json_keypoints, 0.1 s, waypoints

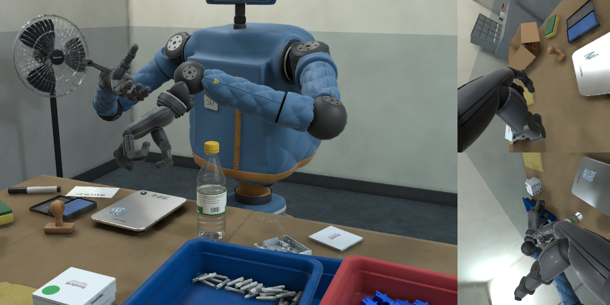R 467 -17 356, 4 78 63, 47 54 -70, 96, tips 17 -13 122, 29 106 123, 6 107 125, -18 107 121. L 619 202 171, 25 30 -92, -75 66 1, 28, tips 17 -16 108, 27 -77 109, 6 -44 75, -13 -40 66. Camera 1238 995 500, -71 -64 -28, -67 74 1
{"right": {"points": [462.1, -109.8, 280.4, 440.3, -47.9, 396.4, 494.6, 14.7, 315.2], "thumb": [16.9, -13.2, 121.7], "index": [29.0, 105.7, 123.2], "middle": [5.6, 106.8, 124.6], "ring": [-18.0, 106.6, 121.3]}, "left": {"points": [588.6, 165.5, 281.1, 600.6, 217.5, 171.0, 636.5, 186.2, 170.4], "thumb": [17.2, -16.2, 108.0], "index": [26.7, -77.1, 109.3], "middle": [5.6, -43.7, 74.9], "ring": [-13.1, -40.1, 66.4]}}

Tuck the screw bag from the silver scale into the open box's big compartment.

{"right": {"points": [462.7, -110.0, 280.9, 440.2, -47.5, 396.5, 494.5, 14.9, 315.1], "thumb": [16.7, -14.8, 121.4], "index": [29.1, 105.7, 123.2], "ring": [-17.7, 106.3, 121.4]}, "left": {"points": [584.3, 101.6, 238.1, 595.6, 153.2, 127.8, 631.6, 121.8, 127.1], "thumb": [17.2, -16.0, 108.0], "index": [26.7, -77.3, 109.3], "middle": [5.6, -43.7, 75.2], "ring": [-13.1, -40.4, 67.3]}}
